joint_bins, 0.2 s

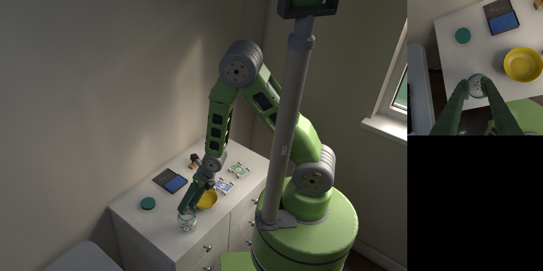R joints -68 34 142 1 -16 -150, 238 407 138, 13 32 -94, 62 -77 -17, 30. Torso joints 108. Camera -746 409 1299, 78 -5 -63, -6 -100 1

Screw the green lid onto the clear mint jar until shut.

131 128 113 125 149 131 65 128
